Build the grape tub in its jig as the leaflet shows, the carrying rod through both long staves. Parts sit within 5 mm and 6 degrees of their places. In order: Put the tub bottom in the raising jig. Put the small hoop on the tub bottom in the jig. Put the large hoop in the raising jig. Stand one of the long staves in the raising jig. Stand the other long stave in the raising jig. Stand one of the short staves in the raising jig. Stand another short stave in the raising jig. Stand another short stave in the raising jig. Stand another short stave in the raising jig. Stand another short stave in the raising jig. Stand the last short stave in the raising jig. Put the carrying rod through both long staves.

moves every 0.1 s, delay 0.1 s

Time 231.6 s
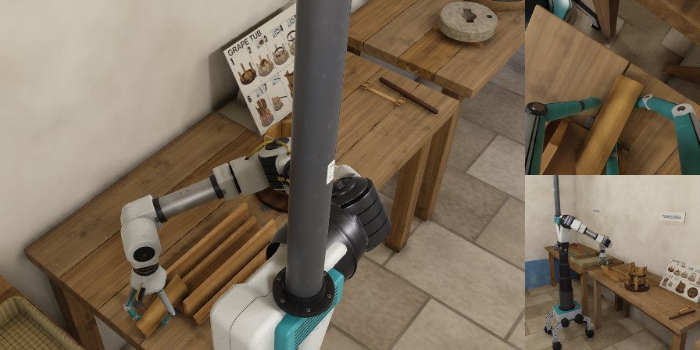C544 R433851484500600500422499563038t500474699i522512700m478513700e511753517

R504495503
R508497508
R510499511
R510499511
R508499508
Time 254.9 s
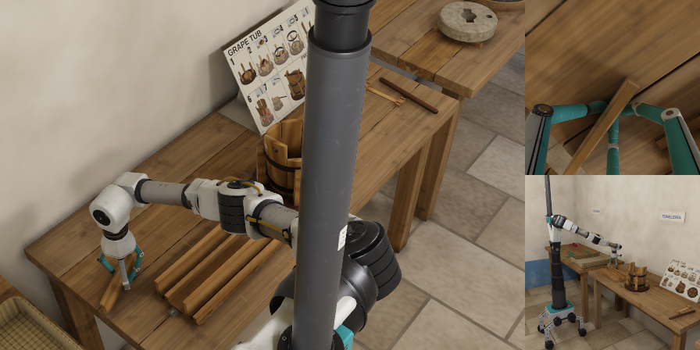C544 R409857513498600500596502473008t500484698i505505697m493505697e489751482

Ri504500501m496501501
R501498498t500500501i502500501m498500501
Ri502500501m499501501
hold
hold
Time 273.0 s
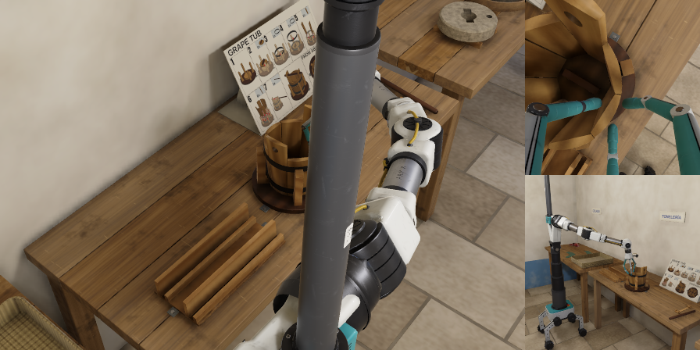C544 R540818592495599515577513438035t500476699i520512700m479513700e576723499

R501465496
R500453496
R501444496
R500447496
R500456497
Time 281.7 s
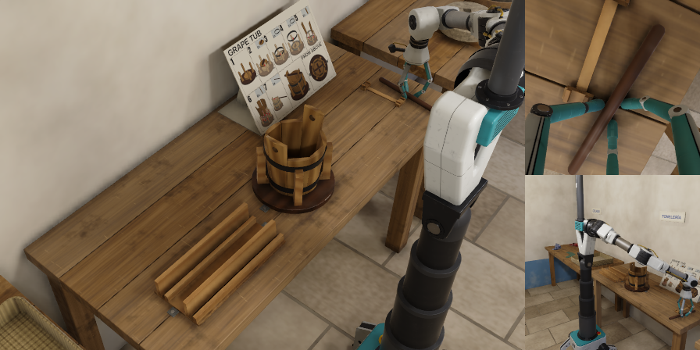C544 R625856709500600500574500567025t500480699i516510699m484510699e655743633

Rt500519493i477486490m524486490
Rt500531488i464479482m536479482
Rt500532487i473480485m527479485
Ri474480485m526480485
Rt500531488i474480485m527480484
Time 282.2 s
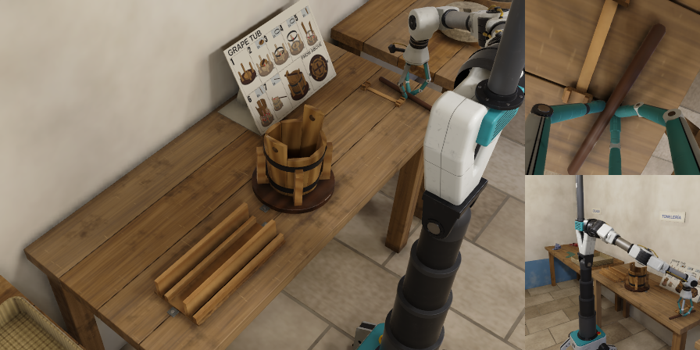C544 R625856709500600500574500567009t500483698i504507695m496507696e655743633

hold
hold
R500495497
R500491497
R498481496500501500500
R495472493500503500500
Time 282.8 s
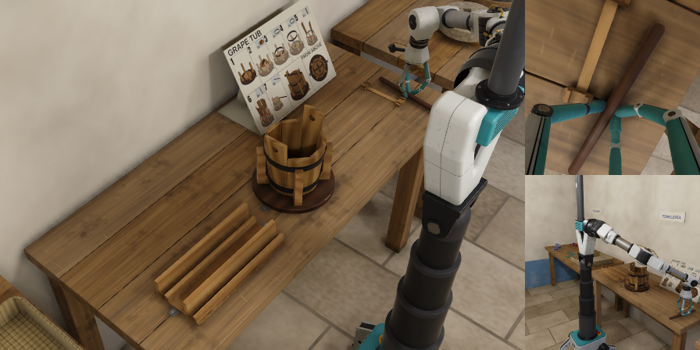C544 R625854708500600500575500567009t500483698i504507695m496507696e657742633

R485463484500510501500
R474459473500517501500
R461458461500525500500
R451460453500530500500
R445461447499534500500
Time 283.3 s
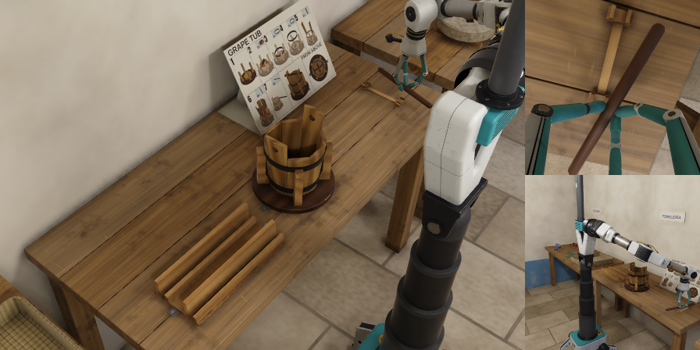C544 R614840698500600501588500547009t500483698i504507695m496507696e667732633

R444463445499536500500
R443463444499537500500
R443463444499537500500
R442463445499537500500
R443463445499537500500
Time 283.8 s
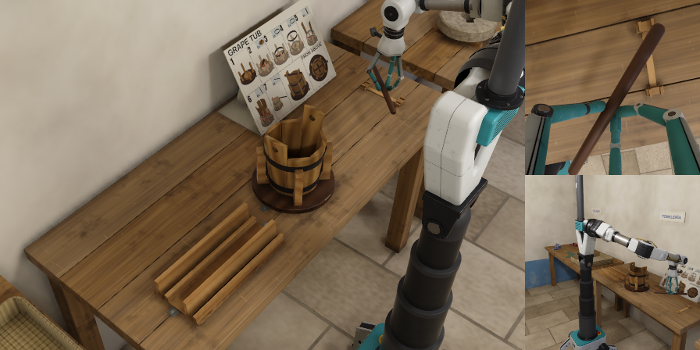C544 R591825676500600500600500498009t500483698i504507695m496507696e666728634

R443463445500538500500
R444464445500537500500
R446465447500536500500e469505508
R450467451499533500500
R460474461499526500500
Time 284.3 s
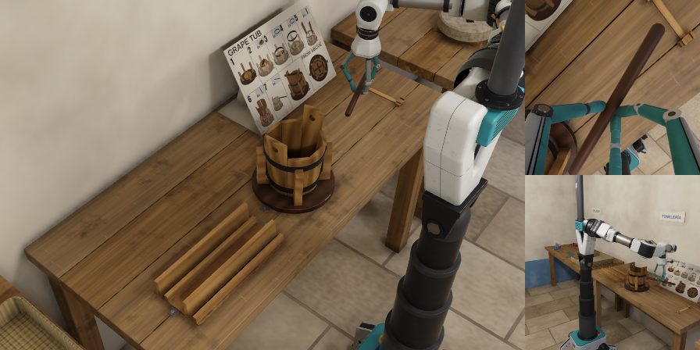C544 R568811655500600500586501449009t500483698i504507695m496507696e655730637

R472481472499518500500
R485489484500511500500
hold
R498497496
hold
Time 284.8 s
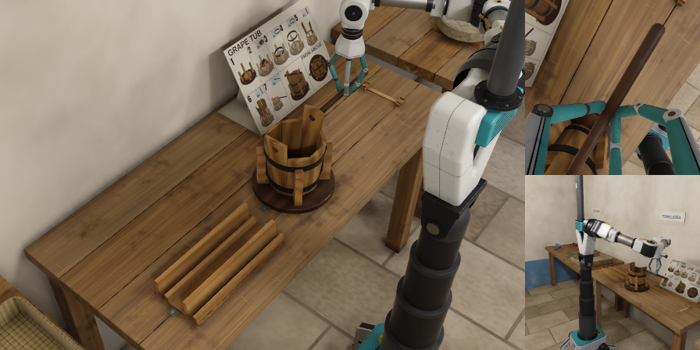C544 R561807648500600500577500436009t500483698i504507695m496507696e649731638

hold
hold
Rm526479485
hold
hold
R500499499
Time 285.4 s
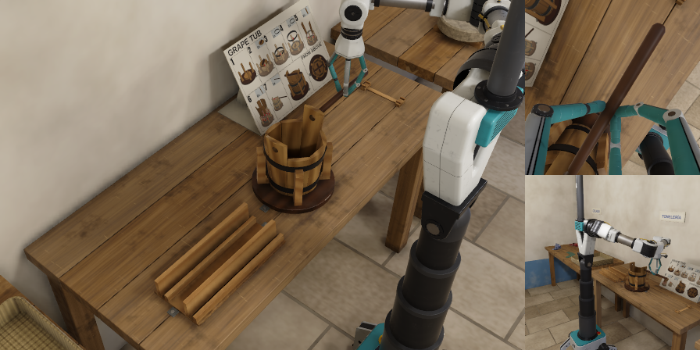C544 R561807649500600500576500436009t500483698i504507695m496507696e649731638

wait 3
R499499497
R498499496
R497499495
R496499495
R495499494
R495500494
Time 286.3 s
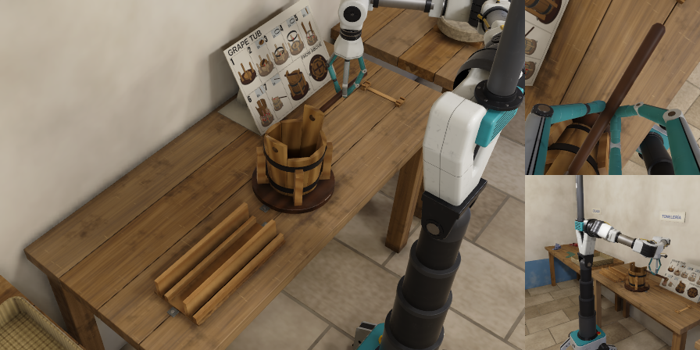C544 R560807647500600500577500436009t500483698i504507695m496507696e648732638

R495500493
R495499493
R495499492
R495498493
R496499493
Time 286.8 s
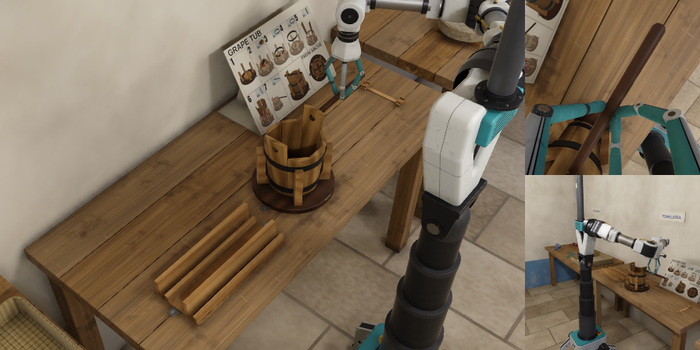C544 R557807645500600500577500436009t500483698i504507695m496507696e646733638

R496498494
R497499495
hold
hold
R500498498
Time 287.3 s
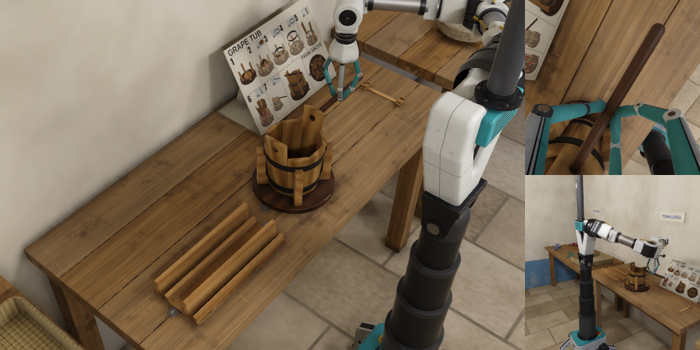C544 R556807644500600500576500436009t500483698i504507695m496507696e645733638

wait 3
R498499495
R494499491
R488499484
R483498478
R480499474
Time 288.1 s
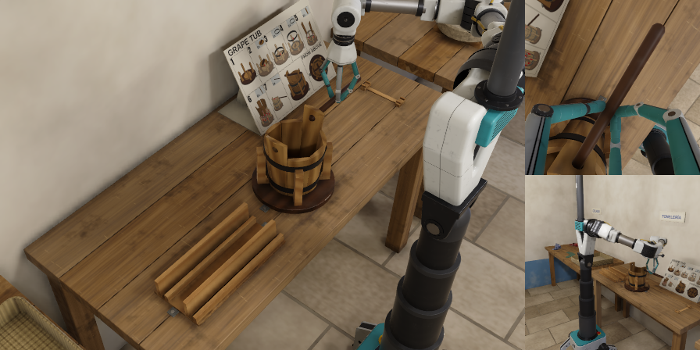C544 R553807640500600500576500436009t500483698i504507695m496507696e642734638

R479499472499500500500
R479499472498500501500
R481500475497500503500
R487502482494500505500
R493503489491500508500
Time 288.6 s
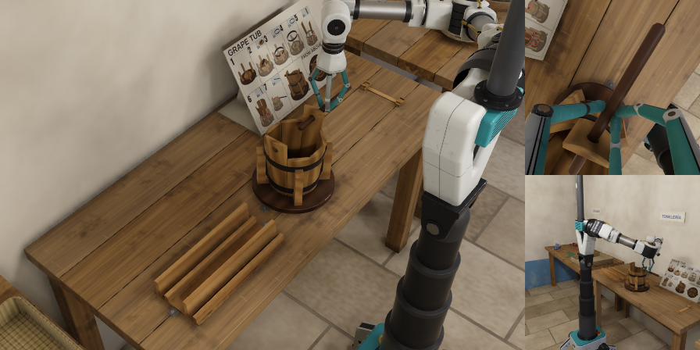C544 R545808630497600497577500436009t500483698i504507695m496507696e636737638

R498504495490500508500
R500503498491500508500t500523491i480485489m520483489
Rt500508498i493495497m507494497
Rt500499500i501500500m499500500
Rt500499500i501500500m499500500
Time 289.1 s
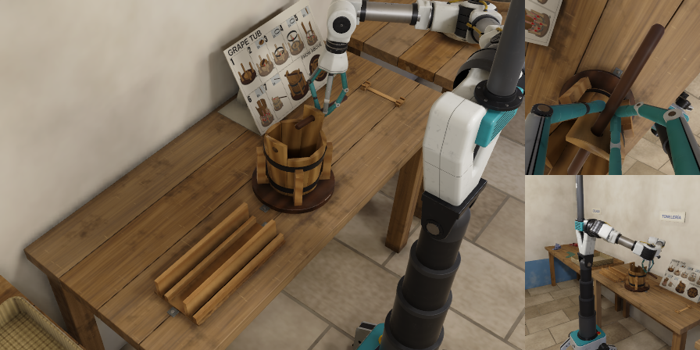C544 R544809629489598486577500436013t500481699i506508696m495508696e641739637

R500499499t500499500i501500500m499501500
Rt500499500i501501500m498501500
Rt500496500i507503501m493503501
Rt500493500i513504502m487504502
Rt500496500i511503502m489502502
Rt500500501i507501502m492501502
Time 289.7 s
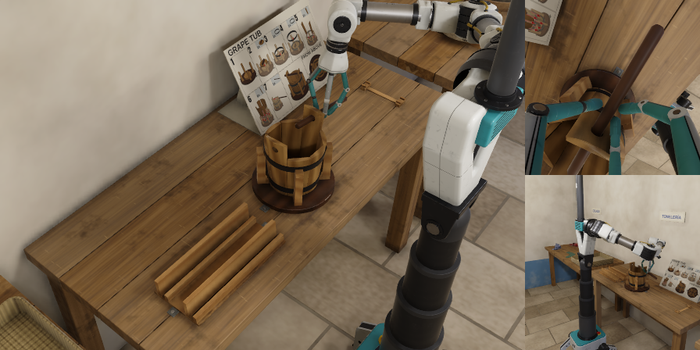C544 R544809629488598486576500436032t500474699i518512698m484512698e641739637

R501499499m494500502
R504500503i502500501m495500501
R510501509
R519503521
R527504531m501500500
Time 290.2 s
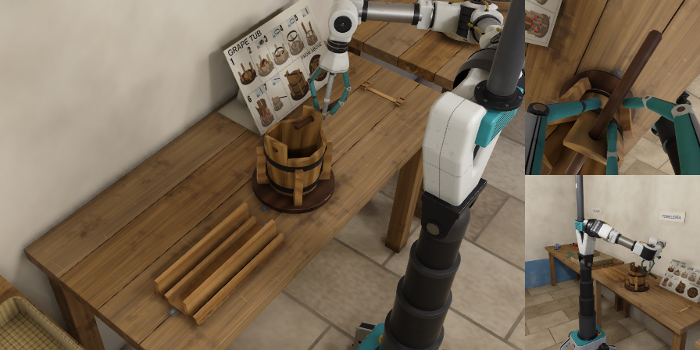C544 R546810632489598486576500436037t500476700i521512699m477512700e644738637

R532505537501499500500
R534506539501499499500
R529505533
R521503524
R512501513
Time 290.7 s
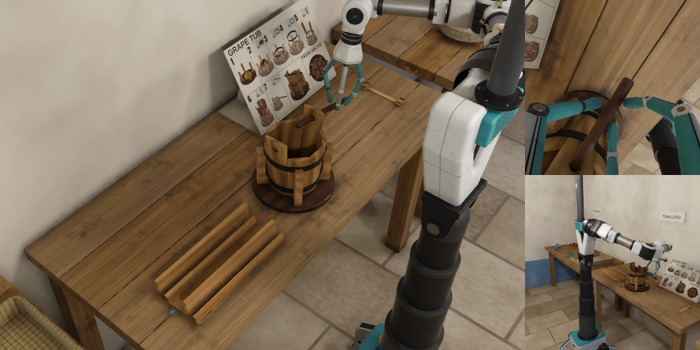C544 R558812645489599487577500436036t500476700i521512699m478512700e653735637

R506500505
hold
hold
hold
R501500498499501501500
R502502498
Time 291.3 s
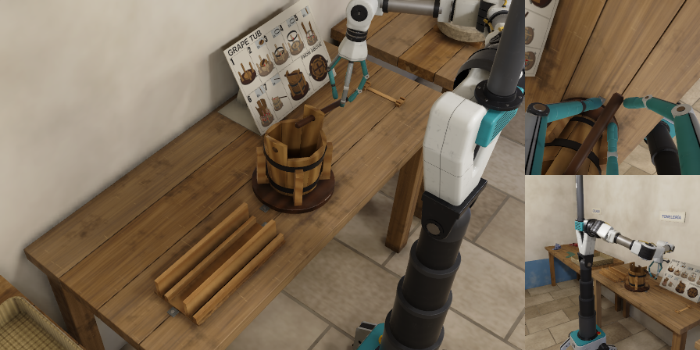C544 R560813648489599487577500436036t500476700i521512699m478512700e654735636

R503503497498502502500
R503503497498502502500
hold
R500500498499501501500
hold
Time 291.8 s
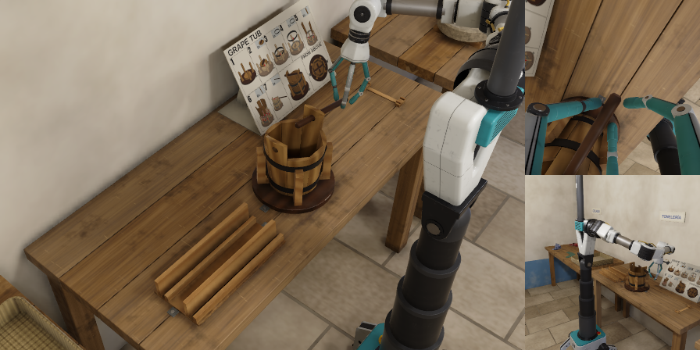C544 R561814647487598485575500434036t500476700i521512699m478512700e656735636

Rt500503500i498498500m503499500
Rt500509500i493496500m508496500
Rt500503499i497498499m504498499
Rt500513496i484491494m516490494
Rt500523491i472483487m528483487
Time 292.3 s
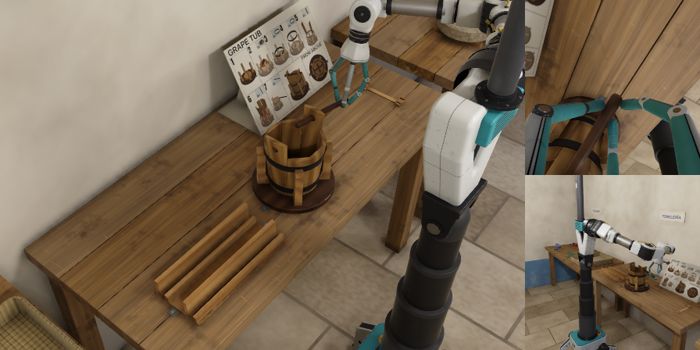C544 R560814647487598484575500434021t500482699i514509698m487509698e656735636

Rt500531487i466479482m535479482
R500498498t500532486i478480488m523480487
R500495498502499499500t500533486i480479488m521479487
R499491498505499496500t500530488i480478488m520477487
R497485497509498493500i474480485m526480485
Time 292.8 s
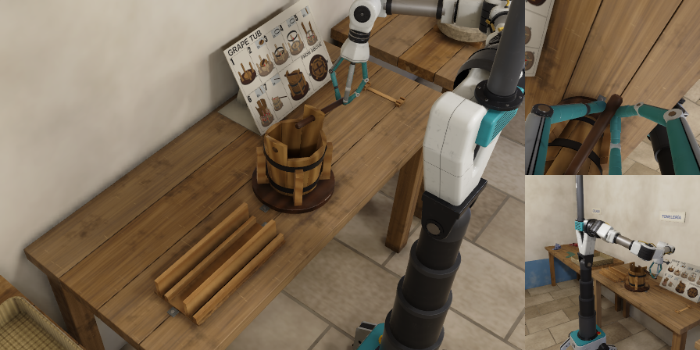C544 R561814647488598486576500435009t500484698i504507695m496507695e655735636

R494481495512498490500
R490482490512498490500
R487485485509499492500
R483490479506500495500
R481494475
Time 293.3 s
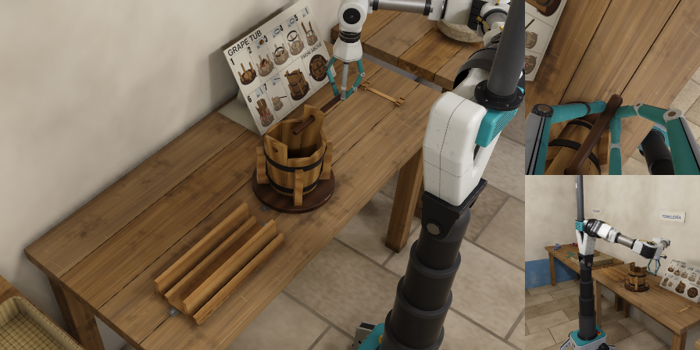C544 R556808643500600500577500436008t500484698i504507695m496507695e646734638

R478497472
R479498473
R482499477
R487499482
R492499489
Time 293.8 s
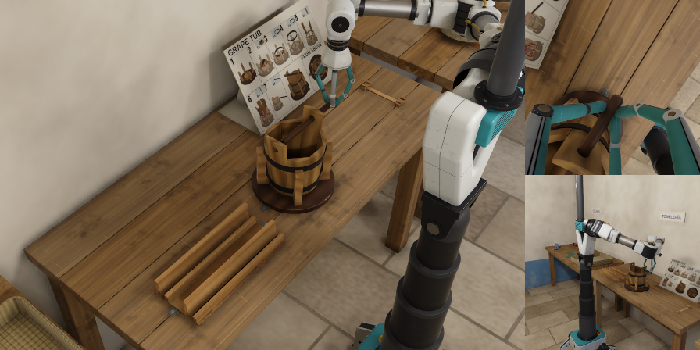C544 R549808635500600500577500436008t500484698i503507695m496507695e638737638

hold
hold
hold
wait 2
R499499497
R498499496499499500500
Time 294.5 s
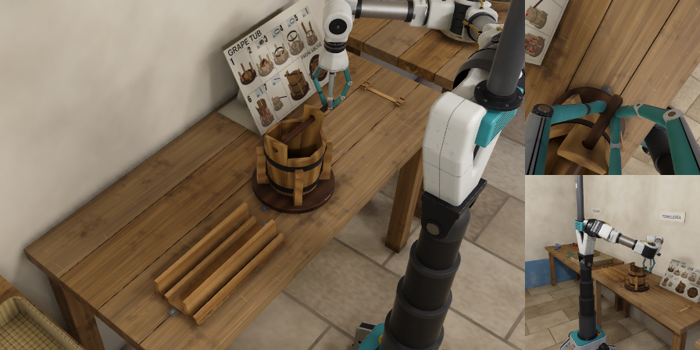C544 R548808634500600500577500436009t500484698i504507695m496507695e637737638

R497499494
R496499493
R495499492500500501500
R495499492
R495499492
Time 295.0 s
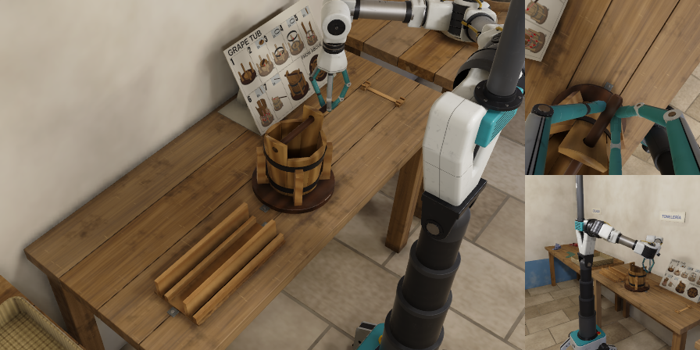C544 R547808632499600499577500437009t500484698i503508695m496508696e636738638

R495499493
R495499493
R495499493
R496499492
R496499493
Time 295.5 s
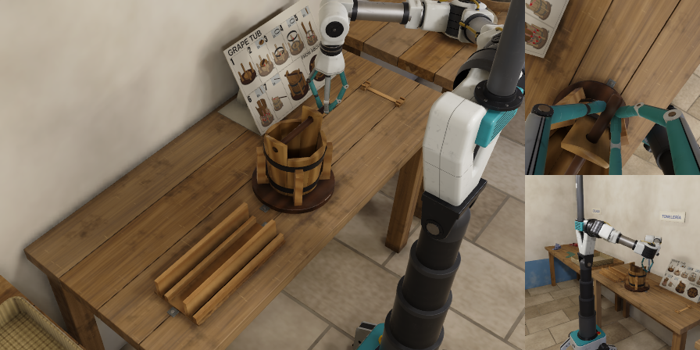C544 R545807630499600500577500436009t500484698i504508695m496508696e634738638

hold
hold
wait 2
Rt500523492i481484490m520484489
Rt500508498i493494497m507494497
Rt500499500i501500500m499500500
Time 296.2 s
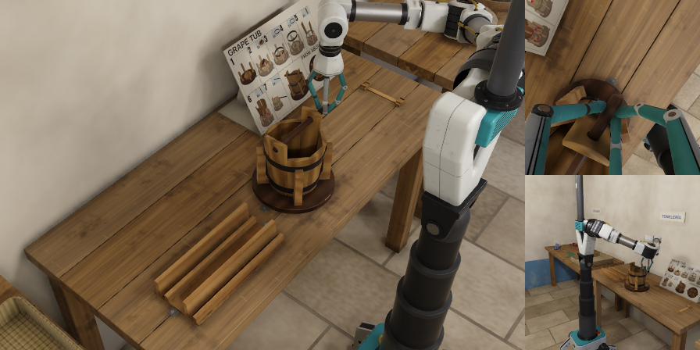C544 R544807629499600499577500437010t500483698i504508696m496508696e633739638

Ri501501500m499501500
Rt500499500i501501500m499501500
Rt500499500i501500500m499500500
R500499498t500497500i503501500m497501500
hold
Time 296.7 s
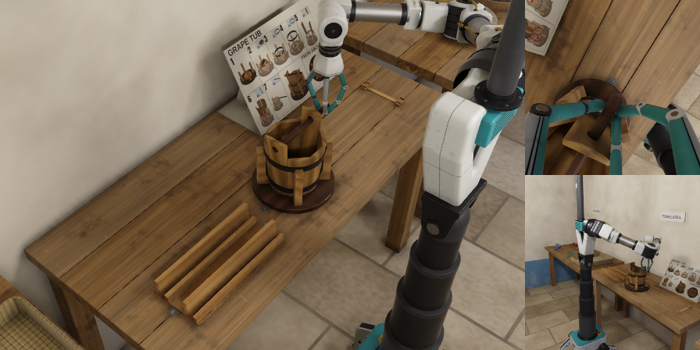C544 R544808629499600499577500437018t500479698i508510696m493510696e633739637

Ri504501500m496501500
Ri507501502m492501502
R501499499
R505499504t500501500
R510499511
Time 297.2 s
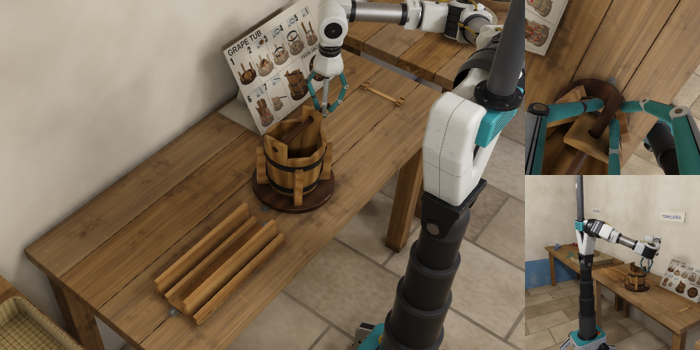C544 R545808629499600499577500437026t500479698i515511698m485512698e633739637

R516499518t500500501i502500500m498500500
R521498521t500499501i503500501m498500501
R523497516501501499500t500498501i504500501m497500501
R522496507m497500501
R517496497i502500501
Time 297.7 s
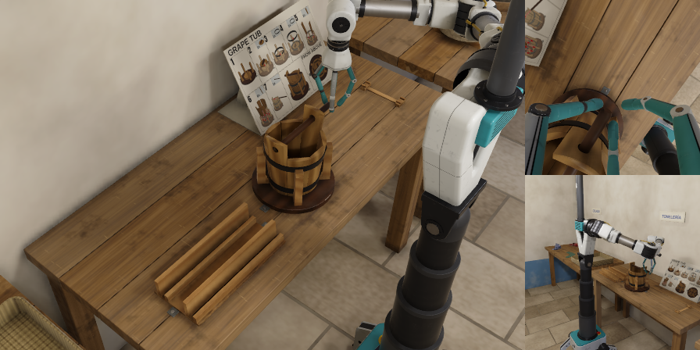C544 R552807636500600500577500436031t500477699i519511699m481511699e641736638

R510496492500500500500
R501497487
R494498485i501500500
R489498483m499500500
R487498482
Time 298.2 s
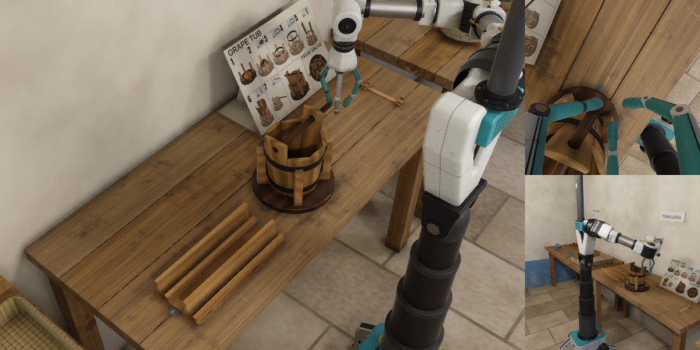C544 R553807632500600500577500436033t500477700i520512699m480511699e642736638

R487498482
R489499484e489501500
R491499487
R493499491
R496499494
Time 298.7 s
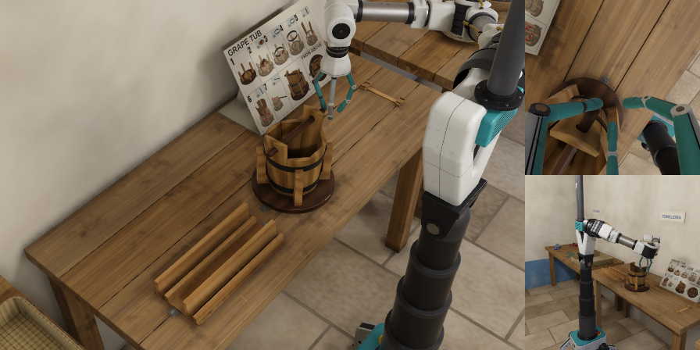C544 R549807626500600500577500436033t500477700i520512699m480511699e637737638

hold
hold
hold
R501498500
R504498503
R508494508
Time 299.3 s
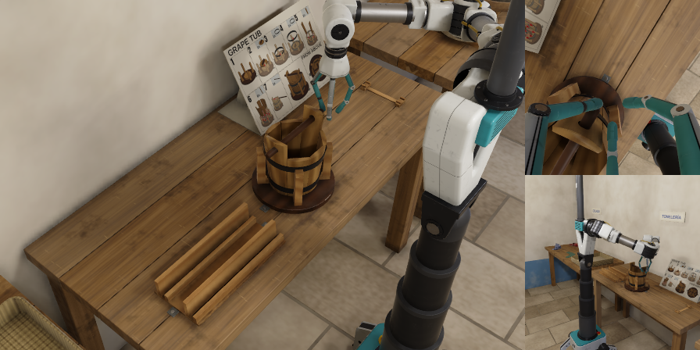C544 R549807627500600500577500436033t500477700i520512699m480511699e636737638

R512489512
R515478517
R517467519501501500500
R516458518
R515455516
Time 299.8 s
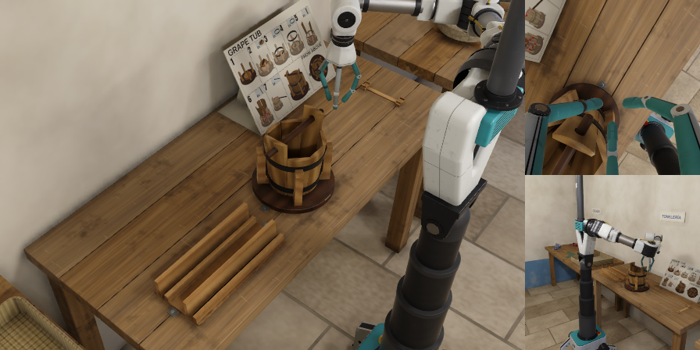C544 R554798633500600500577500436033t500477700i520512699m480511699e643732639

R511460512
R508471508
R505482504
hold
hold
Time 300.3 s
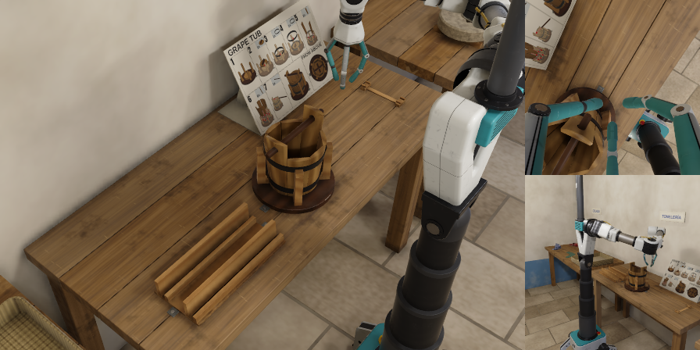C544 R557787637500600500576501435033t500477700i520512699m480511699e645727640

hold
hold
hold
hold
hold
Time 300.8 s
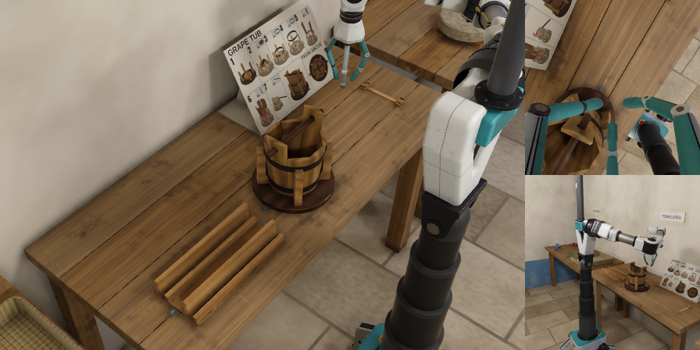C544 R557787637500600500576500435033t500477700i520512699m480511699e645727640

hold
hold
hold
hold
hold
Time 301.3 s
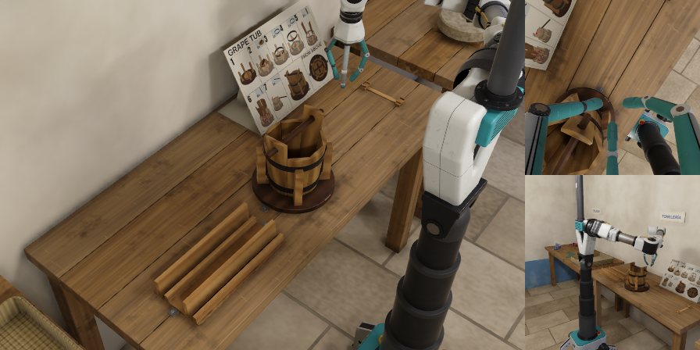C544 R557787637500600500576500435033t500477700i520512699m480511699e645727640

done
